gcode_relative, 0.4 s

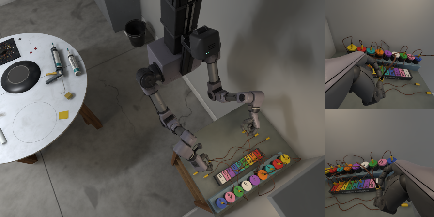R 596 -129 196, 9 71 -70, 96 -24 -13, 1, tips 16 35 109, 22 56 109, 5 45 62, -12 43 55, -28 40 51. L 561 146 206, 9 -71 -70, -96 -24 12, 0, tips 15 -35 108, 22 -56 110, 5 -45 63, -12 -43 56, -28 -41 51. Base. Camera 600 -434 1367, -33 19 -92, 51 86 -1

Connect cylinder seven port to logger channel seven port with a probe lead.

T1 G91 G1 X74.5 Y43.1 Z-27.6 A0.6 B-0.2 C-0.9 S0.1
T1 M100 (thumb) -0.1 6.3 -4.4
T1 M100 (index) -1.0 -5.5 -4.5
T1 M100 (ring) 0.0 0.0 1.1
T2 G91 G1 X0.0 Y0.0 Z0.0 A0.0 B0.0 C0.0 S0.0
M100 (base) 0.3 0.0 0.0
